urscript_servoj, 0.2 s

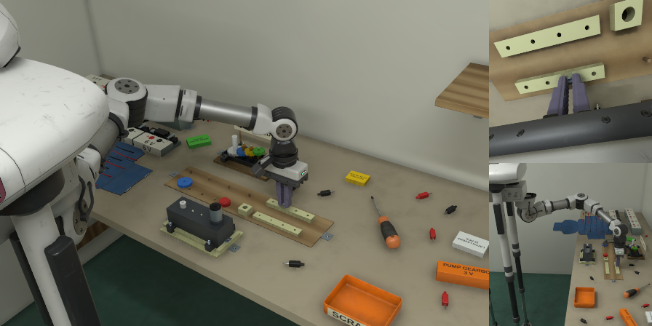R joints -23 96 107 85 81 73 -51, 785 -170 30, -2 -1 -100, 14 99 -1, 8. Torso joints 642. Camera -229 -677 892, 72 44 -55, 49 -87 -6
servoj([-0.4094, 1.6830, 1.8748, 1.4857, 1.4107, 1.2826, -0.8976])
rq_move(237)
set_torso([0.642])

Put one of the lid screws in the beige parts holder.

servoj([-0.4062, 1.6746, 1.8817, 1.4809, 1.4172, 1.2758, -0.8972])
rq_move(242)
